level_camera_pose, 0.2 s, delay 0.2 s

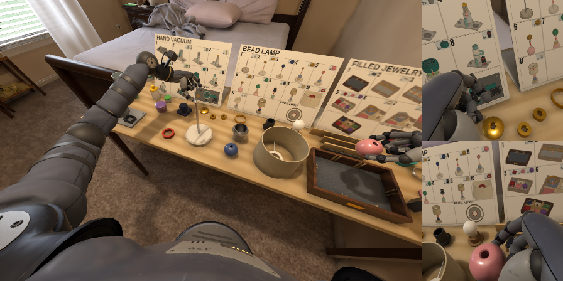R 436 317 218, -65 67 37, 49 0 87, 30, tips 15 16 124, 15 77 125, 6 45 63, -10 43 56, -22 42 51. L -64 374 554, 52 83 -23, -42 1 -91, 42, tips 15 -8 118, 15 -86 119, 6 -44 74, -10 -40 66, -21 -39 60. Base. Camera 508, 0 79 61, 100 0 0
R609579305435567537549500587030t500500500i500500500m500500500r500500500l500500500 L484594388552583477458501409042t500500500i500500500m500500500r500500500l500500500 B500500500

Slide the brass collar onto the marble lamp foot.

R609579304435567537549500587015t501513498i502486498l501499501 L491613396538588471439500421042l501501500
